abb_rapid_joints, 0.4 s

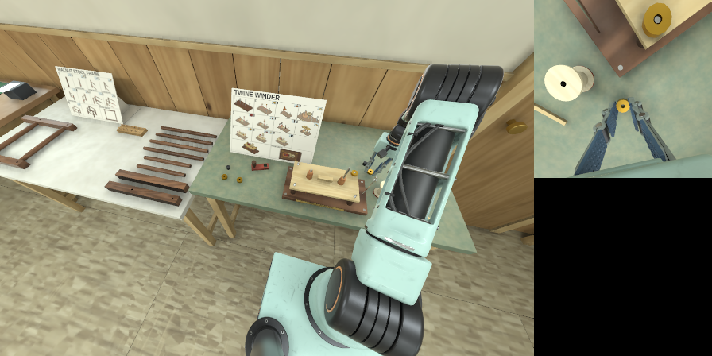R joints 9 54 -13 79 15 49 -8, 598 -173 43, 1 0 -100, 31 95 0, 25. Torso joints 386. Base. Camera -11 155 691, 55 16 -82, 27 -96 0
MoveAbsJ [8.5,53.9,-13.5,78.7,14.5,48.8,-8.4], vmax, fine, tool0;
g_MoveTo 25.2;
Set_torso [386.1];
Set_base [0.0,0.0,0.0];

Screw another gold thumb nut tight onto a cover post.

MoveAbsJ [13.3,44.5,-5.0,84.0,4.7,51.8,-40.2], vmax, fine, tool0;
g_MoveTo 0.0;
Set_base [0.1,-0.2,0.0];
